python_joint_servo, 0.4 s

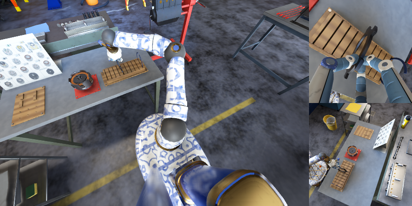R joints 36 67 90 88 87 -72 -40, 688 80 177, 52 -1 -85, 9 -99 7, 0, tips 0 -11 145, 3 4 145, -4 4 144. Torso joints 534. Base. Camera -2 121 689, 42 -21 -88, -45 -89 0
arm.servo_j([0.631, 1.169, 1.566, 1.544, 1.516, -1.258, -0.695])
arm.gripper.move(0.000)
arm.move_thumb(0.000, -0.011, 0.145)
arm.move_index(0.003, 0.004, 0.145)
arm.move_middle(-0.004, 0.004, 0.144)
torso.move(0.534)
base.move(0.000, 0.000, 0.000)

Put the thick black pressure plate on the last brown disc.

arm.servo_j([0.508, 1.096, 1.530, 1.646, 1.400, -1.241, -0.922])
arm.gripper.move(0.049)
arm.move_thumb(0.000, 0.023, 0.117)
arm.move_index(-0.033, -0.019, 0.100)
arm.move_middle(0.032, -0.018, 0.102)
